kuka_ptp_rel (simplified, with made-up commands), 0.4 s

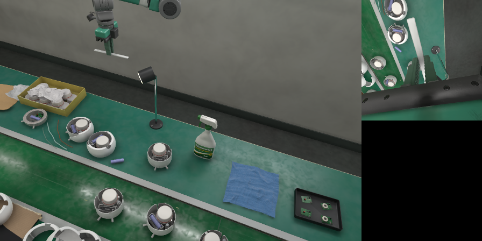R joints 69 102 -76 108 106 -99 129, 434 -109 487, 0 0 -100, -100 -5 0, 12. Torso joints 237. Base. Camera 1325 530 1140, -67 -21 -71, -36 93 6

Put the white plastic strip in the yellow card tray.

PTP_REL {A1 -0.02, A2 0.01, A3 0.00, A4 -0.05, A5 -0.01, A6 -0.01, A7 -0.03}
GRIP(9.7)
SET_base({forward 0.2, left -92.2, turn_left -0.08})
